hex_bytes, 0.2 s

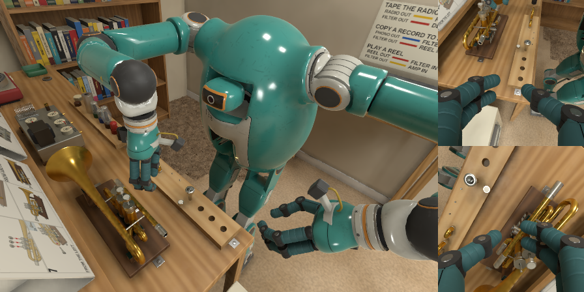R -135 408 374, -1 100 1, -14 0 -99, 23, tips 0 -20 145, 12 19 146, -12 20 147. L 123 380 250, -63 64 44, 56 -1 83, 28, tips 0 21 146, 12 -21 147, -12 -26 147. Base. Camera 1397, 4 63 77, 100 -6 0

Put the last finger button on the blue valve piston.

8427B48427F27FE631D15800800800800800800800800800800800800800800800C7C800800800800800800800800800800800800
